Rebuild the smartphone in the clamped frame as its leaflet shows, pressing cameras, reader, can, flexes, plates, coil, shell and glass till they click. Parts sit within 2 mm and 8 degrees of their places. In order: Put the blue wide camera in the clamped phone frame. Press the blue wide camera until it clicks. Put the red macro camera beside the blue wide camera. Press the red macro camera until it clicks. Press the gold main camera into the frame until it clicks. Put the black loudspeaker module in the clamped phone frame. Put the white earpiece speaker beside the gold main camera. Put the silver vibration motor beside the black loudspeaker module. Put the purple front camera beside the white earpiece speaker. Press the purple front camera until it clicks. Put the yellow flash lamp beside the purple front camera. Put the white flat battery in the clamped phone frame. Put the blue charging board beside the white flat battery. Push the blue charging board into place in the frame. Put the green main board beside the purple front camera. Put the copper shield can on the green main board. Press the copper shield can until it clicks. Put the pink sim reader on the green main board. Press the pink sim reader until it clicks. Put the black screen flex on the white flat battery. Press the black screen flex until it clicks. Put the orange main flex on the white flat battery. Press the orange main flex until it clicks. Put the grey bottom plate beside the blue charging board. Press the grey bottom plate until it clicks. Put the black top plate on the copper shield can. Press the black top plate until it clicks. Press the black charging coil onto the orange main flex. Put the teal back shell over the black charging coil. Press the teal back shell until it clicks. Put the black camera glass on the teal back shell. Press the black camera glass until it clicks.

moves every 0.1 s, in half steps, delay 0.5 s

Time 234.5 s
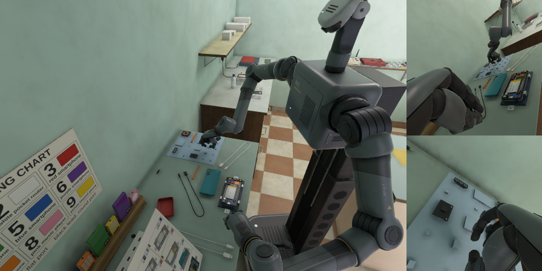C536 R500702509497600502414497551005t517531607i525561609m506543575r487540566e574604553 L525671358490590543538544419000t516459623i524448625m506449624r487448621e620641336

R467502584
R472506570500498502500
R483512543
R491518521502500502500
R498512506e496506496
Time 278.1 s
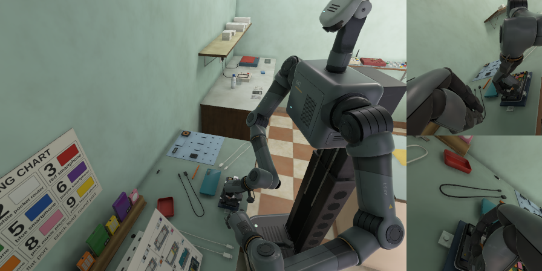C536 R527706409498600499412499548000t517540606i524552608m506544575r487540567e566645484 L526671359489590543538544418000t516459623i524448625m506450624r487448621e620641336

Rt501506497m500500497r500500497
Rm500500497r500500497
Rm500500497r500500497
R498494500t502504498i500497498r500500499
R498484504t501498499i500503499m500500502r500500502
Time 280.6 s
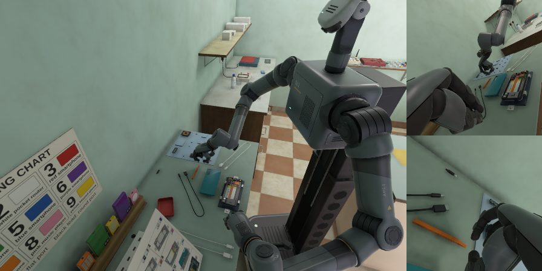C536 R491702474500600501412500548007t517530608i525563609m506544575r487540567e564628532 L525671358490590543538544419000t516459623i524448625m506450624r487448621e620641336

R495516510
hold
hold
R500500500
hold
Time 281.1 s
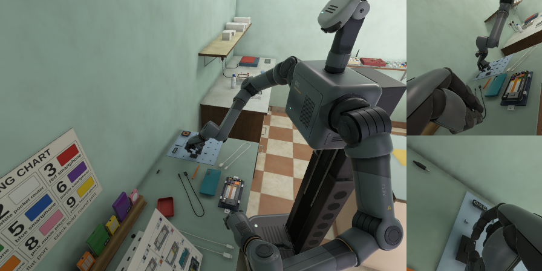C536 R481704493500600501413500549007t517530608i525563609m506544575r487540567e565622538 L525671359490590543538544419000t516459623i524448625m506450624r487448621e620641336

R500502500
R500508500
R500514500
R500516498
R500512500
hold
R500500500
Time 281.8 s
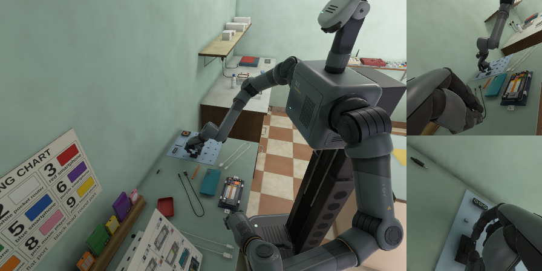C536 R481706494500600501413500549007t517530608i525563609m506544575r487540567e565623537 L525671358490590543538544419000t516459623i524448625m506450624r487448621e620641336

hold
hold
Rt500507500i499495500
hold
Ri499495500
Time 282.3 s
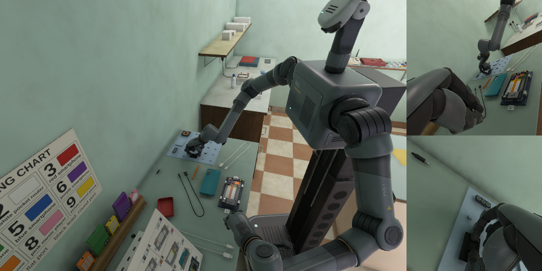C536 R481709494500600501413500549007t517530608i525563609m506544575r487540567e565624536 L525671358490590543538544419000t516459623i524448625m506450624r487448621e620641336

Rt500498499i500499499
Rt501500499i500497498m500500499r500500499
Rt501502498i500496497m500500497r500500497
R500494500t501504498
R500484500t501505498i500495498m500500497r500500497
R507476492t501506498m500500497r500500497
R523470478i500494497m500500497r500500497
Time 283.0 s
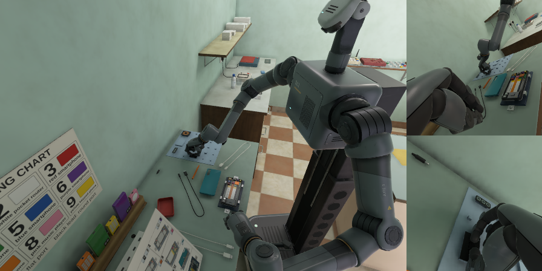C536 R481708493500600501413500549000t517535608i525559610m506544575r487540567e565624536 L525671358490590543538544419000t516459623i524448625m506450624r487448621e620641336

R539474459m500500497r500500497e504496506
R556486442t501506497m500500497r500500497e506508498
R566496432e509520489
R570500429m500500497r500501498e511526483
R570498429e509528479
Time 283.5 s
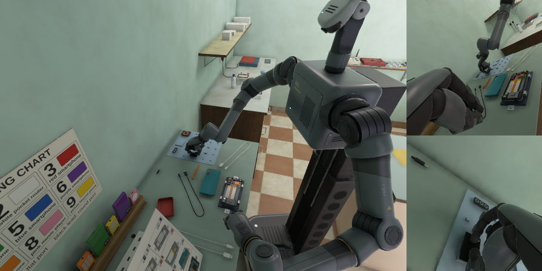C536 R482705492500600501413500549001t517534608i525558609m506544570r487540562e566623538 L525671358490590543538544419000t516459623i524448625m506450624r487448621e620641336

R572498429m500500497r500501499e508530475
R572498429e508532469
R569498427m500501499r500501499e508534465
R570500429e508536461
R570500429e507536457
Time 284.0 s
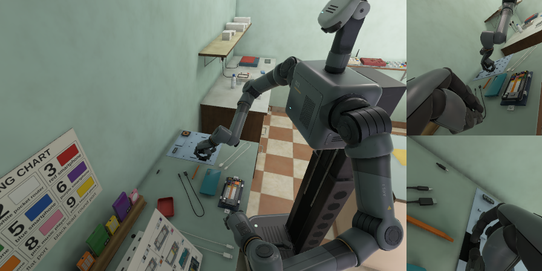C536 R499702475500600501413499549001t517534608i525558609m506544566r487541558e568628535 L525671358490590543538544419000t516459623i524448625m506450624r487448621e620641336

R568498430e507534451
R568498430e509532449
R564500436
R555504446
R538510464
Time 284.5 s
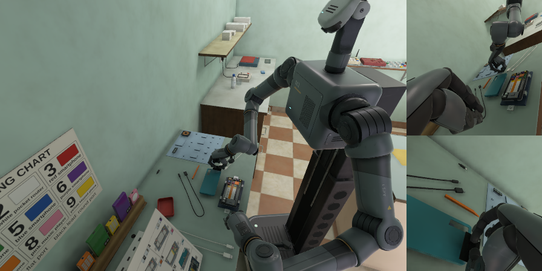C536 R516701457500600501413499549001t517534608i525558609m506545564r487542557e570635528 L525671358490590543538544419000t516459623i524448625m506450624r487448621e620641336

R519516481
R507514492
R502506498500500498500
hold
R500500500
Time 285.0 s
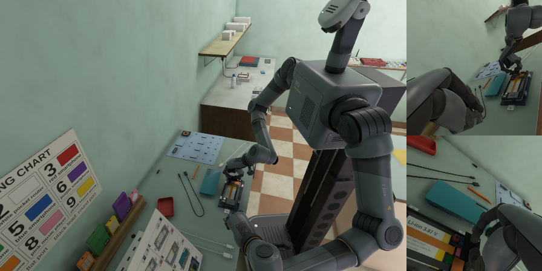C536 R534701439500600501413499549001t517534608i525558609m506545564r487542557e573644515 L525671358490590543538544419000t516459623i524448625m506450624r487448621e620641336

hold
R500502500
R500508500496500500500
R500508498
R500504500
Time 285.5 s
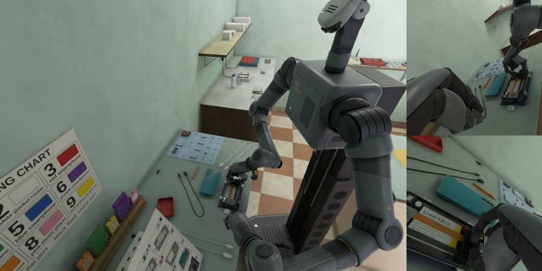C536 R537704436501600501413500549001t517534608i525558609m506545564r487542557e574645512 L525671358490590543538544419000t516459623i524448625m506450624r487448621e620641336

hold
R500502500
R500504500
hold
hold
hold
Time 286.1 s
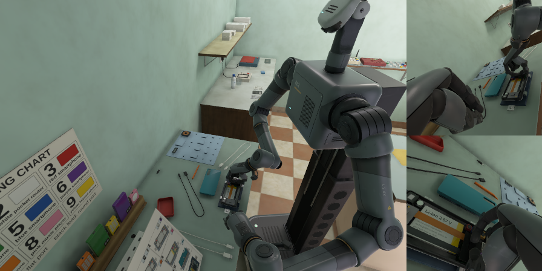C536 R537705436501600499413501549001t517534608i525558609m506545564r487542557e575646512 L525671358490590543538544419000t516459623i524448625m506450624r487448621e620641336

Rt501503499i500497499
Rt500501500i500499500
Rt500499500i500501500
Rt500498500i500502500
hold
Ri500502500m500499502r500499502
R500496500m500499505r500499505
R500490500m500500506r500498506
R500490500m500500506r500499506
R500494500m500500505r500500505
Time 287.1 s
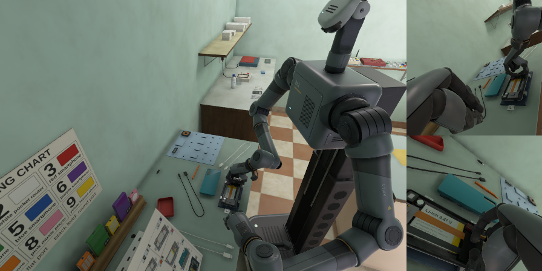C536 R537706436501600499413501549003t517532608i525560609m506545564r487542557e575646512 L525671358490590543538544419000t516459623i524448625m506450624r487448621e620641336

Rm500499504r500500503
Rm500500503
Rr500500501
R500500500502498502500t500505500i499495500m500500501
R500500500504498506500
R500502498507498508500i499495500e492498493
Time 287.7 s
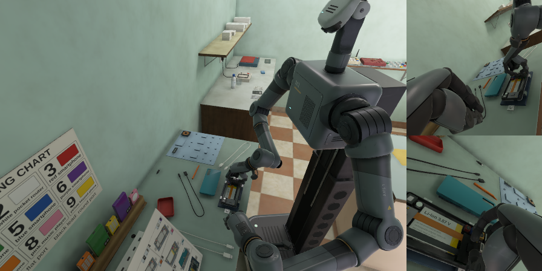C536 R537704436501600499413501549004t517532608i525561609m506544573r487540565e575645512 L525671358490590543538544419000t516459623i524448625m506450624r487448621e620641336

R500504500t500503500i499495500
R500510502t500503500i499495500
R500518502t501504500i500496500
R500524500
R500534502t501503501
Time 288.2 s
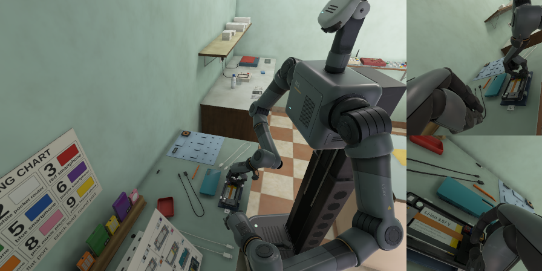C536 R537704436497600502412496547000t517536608i525556609m506544575r487540567e574645511 L525671358490590543538544419000t516459623i524448625m506450624r487448621e620641336

R500536502
R500536504
R500524504t501501502
R500504504
R498490504t501502502e494498502
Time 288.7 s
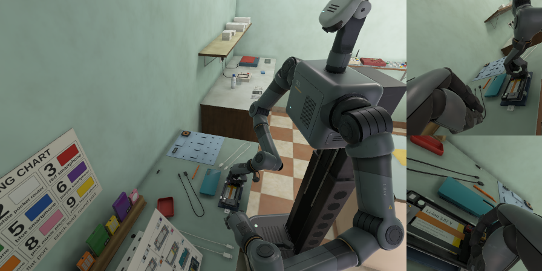C536 R537706436495600502412495547000t517540606i524551608m506544575r487540567e574645511 L526671359489590543538544419000t516459623i524448625m506450624r487448621e620641336

R500484502t501499500e490496503
R502482500t501503498i500496497m500500498r500500499
Rt501506497i499493496m500500497r500500497
Rm500500497
Rt501506497m500500497r500500497
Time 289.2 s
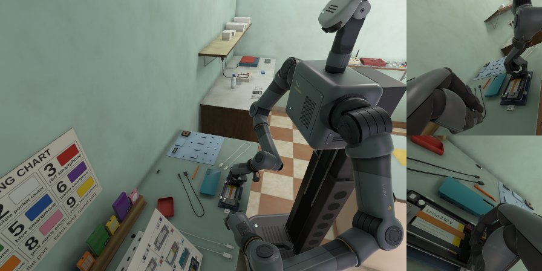C536 R536705436497600503412496547000t517540608i524552610m506544575r487540567e574646511 L525672358490590543539544419000t516459623i524448625m506450624r487448621e620641336

Rm500500497r500500497
R498494502t501505497i499495496r500500498
R498484506t501499499i500502498m500500501r500500501
R489482519t501492501i501510500m500500504r500500504
R474486540t500489502i501512501m500500505r500500505
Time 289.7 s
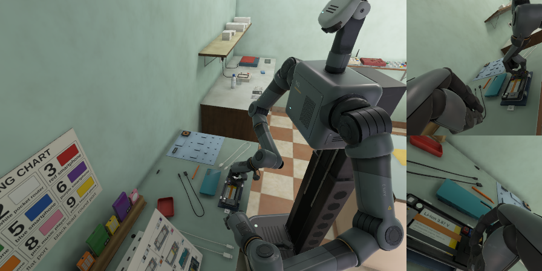C536 R537703436497600503412496547000t517540607i524551609m506544572r487540564e573645511 L525671358489590543538544419000t516459623i524448625m506450624r487448621e620641336

R462492561t500492501i501509501r500500503
R451500577e496464566
R446502588498500498500t500499499e497456570
R446500588e500454566
R446500588e504454560
